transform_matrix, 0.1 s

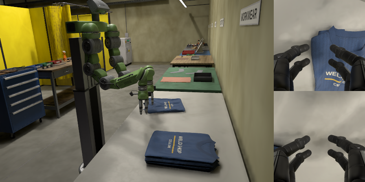R 475 -317 927, 0 0 -100, -20 98 0, 38, tips 18 -27 147, 18 27 147, -18 27 146, -18 -27 147. L 459 -40 893, 0 1 -100, -23 97 1, 44, tips 19 30 146, 18 -30 146, -18 -30 146, -18 30 146. Base. Camera 798 -1582 1448, -27 92 -28, 96 26 -5
right matrix: -0.980 -0.201 0.004 0.475 -0.201 0.980 0.004 -0.317 -0.005 0.004 -1.000 0.927; gripper: 0.038; thumb: 0.018 -0.027 0.147; index: 0.018 0.027 0.147; middle: -0.018 0.027 0.146; ring: -0.018 -0.027 0.147
left matrix: -0.974 -0.226 0.002 0.459 -0.226 0.974 0.007 -0.040 -0.004 0.006 -1.000 0.893; gripper: 0.044; thumb: 0.019 0.030 0.146; index: 0.018 -0.030 0.146; middle: -0.018 -0.030 0.146; ring: -0.018 0.030 0.146
base: 0.000 0.000 0.000

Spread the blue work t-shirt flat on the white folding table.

right middle: -0.018 0.027 0.147
left matrix: -0.972 -0.235 0.001 0.457 -0.234 0.972 0.008 -0.049 -0.003 0.007 -1.000 0.880; thumb: 0.019 0.030 0.147; middle: -0.018 -0.029 0.147
